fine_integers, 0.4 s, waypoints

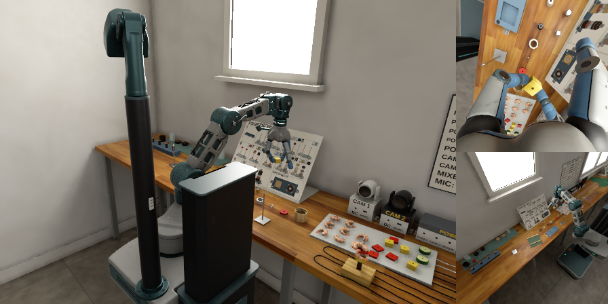R 40 -578 1099, 0 0 -100, -40 -92 0, 23, tips 0 -21 157, 107 0 150, 0 21 158, -106 0 151. Base. Camera -635 493 1558, 64 -70 -33, -73 -68 2
4000,-57844,109894,-30751,6346,-56,2349,0,-2103,15712,10713,0,15048,0,2146,15750,-10649,0,15129,0,0,0

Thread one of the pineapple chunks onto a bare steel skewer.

3981,-57840,109894,-30751,6351,-58,906,0,-1656,15541,10805,0,15007,0,1405,15459,-10640,0,15136,12868,-34,-54
